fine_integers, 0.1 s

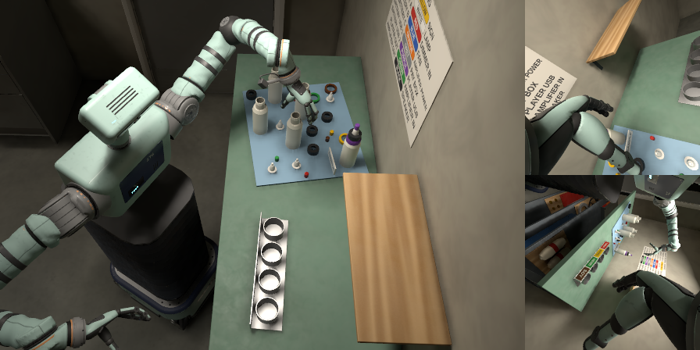R 406 -377 247, 84 9 -53, -11 99 0, 81, tips 13 -10 103, 18 89 104, 3 90 105. L 427 376 341, -9 0 -100, -100 -1 9, 81, tips 13 10 103, 20 -89 104, 5 -90 105. Base. Camera 791 -420 1306, -29 47 -83, 85 53 0
40643,-37720,24685,-1124,21271,620,8060,1272,-1041,10329,1776,8905,10425,342,8967,10526,42677,37573,34088,21854,-21696,-1018,8060,1271,1040,10329,1995,-8894,10430,542,-8953,10524,0,0,0

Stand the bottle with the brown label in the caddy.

40595,-37683,24712,-1120,21263,612,8060,1258,-1031,10331,1785,8896,10429,337,8961,10529,41193,41350,30241,22980,-20544,-821,8060,1270,1034,10330,1985,-8890,10432,532,-8954,10524,0,-1,-3
